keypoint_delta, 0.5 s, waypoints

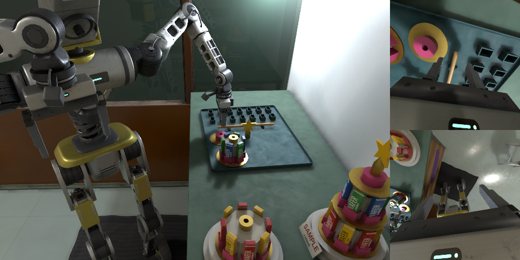R -244 305 438, 0 100 0, -82 0 -57, 110. L 111 645 1062, 0 100 0, -8 0 100, 54. Base. Camera 1525, -1 55 84, 100 2 0

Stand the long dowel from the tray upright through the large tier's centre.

L501499487503501470498501530 B500500500
